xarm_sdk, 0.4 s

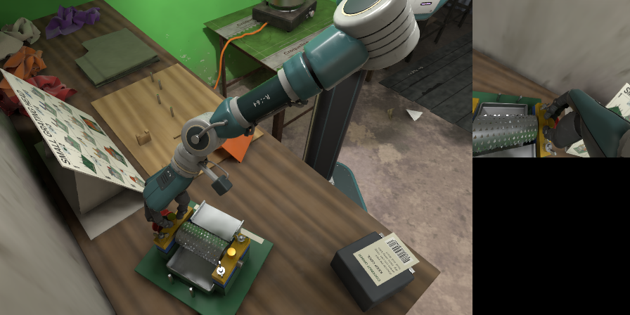R 473 -561 932, 0 -1 -100, 40 -91 1, 12, tips 15 31 124, 24 56 125, 6 60 125, -11 43 56, -22 41 51. Base. Camera 837 -440 1556, -64 4 -77, 8 100 -2
arm.set_servo_cartesian([473.1, -560.7, 931.6, 179.4, 0.0, 23.9])
arm.set_gripper_position(104)
arm.move_thumb(14.8, 30.9, 123.7)
arm.move_index(23.6, 55.6, 124.9)
arm.move_middle(5.8, 59.7, 125.5)
arm.move_ring(-10.5, 42.7, 55.9)
arm.move_little(-22.2, 41.4, 51.2)
base.move(0.0, 0.0, 0.0)

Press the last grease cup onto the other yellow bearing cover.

arm.set_servo_cartesian([473.2, -560.7, 927.3, 179.4, 0.0, 23.9])
arm.set_gripper_position(0)
arm.move_thumb(14.5, 38.7, 121.5)
arm.move_index(23.5, 53.1, 124.1)
arm.move_middle(5.8, 53.7, 122.5)
arm.move_ring(-10.7, 43.0, 55.6)
arm.move_little(-21.6, 41.6, 51.8)
